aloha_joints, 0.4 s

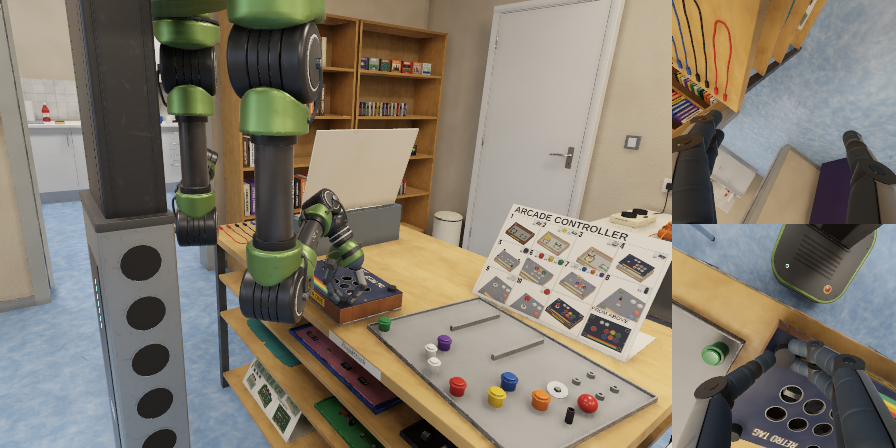R joints -44 -8 115 -42 -111 -93, 353 -55 875, 0 0 -100, -53 85 0, 14, tips 0 -17 144, 12 13 146, -12 14 146. L joints 69 -9 126 -30 -114 -46, 165 595 941, 16 53 -83, -85 -36 -39, 126, tips 0 75 145, 12 -74 147, -12 -74 147. Torso joints 665. Base. Camera -236 -837 1366, 55 78 -29, 82 -57 4
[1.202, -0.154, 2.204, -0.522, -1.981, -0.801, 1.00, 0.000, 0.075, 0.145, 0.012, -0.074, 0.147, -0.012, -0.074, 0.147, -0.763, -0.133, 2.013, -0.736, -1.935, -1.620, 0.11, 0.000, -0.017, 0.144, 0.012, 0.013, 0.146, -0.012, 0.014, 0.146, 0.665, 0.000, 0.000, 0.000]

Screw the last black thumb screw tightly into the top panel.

[1.202, -0.154, 2.205, -0.522, -1.982, -0.801, 1.00, 0.000, 0.075, 0.145, 0.012, -0.074, 0.147, -0.012, -0.074, 0.147, -0.748, -0.238, 2.108, -0.635, -1.566, -2.056, 0.17, 0.000, -0.021, 0.144, 0.012, 0.017, 0.146, -0.012, 0.017, 0.146, 0.665, 0.000, 0.000, 0.000]
